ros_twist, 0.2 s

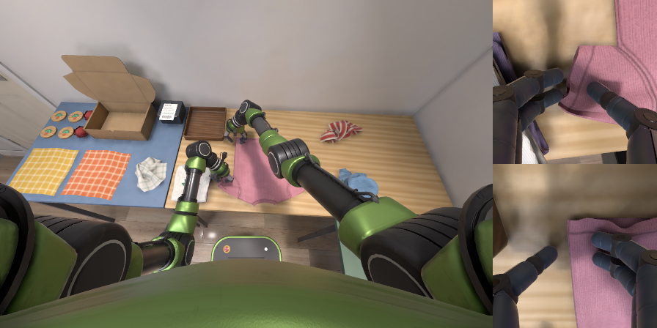R 661 54 22, 0 0 -100, 0 -100 0, 35, tips 0 -27 145, 12 25 147, -12 25 146. L 435 115 22, -1 0 -100, -34 -94 0, 23, tips 0 21 146, 12 -20 146, -12 -20 146. Base. Head 0 63. Camera 98 1 852, 45 0 -89, 0 -100 0

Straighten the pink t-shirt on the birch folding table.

right_twist: {linear: {x: -0.001, y: 0.004, z: -0.009}, angular: {x: 0.00, y: 0.00, z: 0.00}}
right_gripper: {position: 0.034}
right_thumb: {thumb_x: 0.000, thumb_y: 0.000, thumb_z: 0.000}
right_index: {index_x: 0.000, index_y: 0.000, index_z: 0.000}
right_middle: {middle_x: 0.000, middle_y: 0.000, middle_z: 0.000}
left_twist: {linear: {x: 0.000, y: 0.003, z: -0.013}, angular: {x: 0.00, y: 0.00, z: 0.00}}
left_gripper: {position: 0.024}
left_thumb: {thumb_x: 0.000, thumb_y: 0.000, thumb_z: 0.000}
left_index: {index_x: 0.000, index_y: 0.000, index_z: 0.000}
left_middle: {middle_x: 0.000, middle_y: 0.000, middle_z: 0.000}
cmd_vel: {linear: {x: 0.000, y: 0.000}, angular: {z: 0.00}}
head: {pan: 0.00, tilt: 0.00}
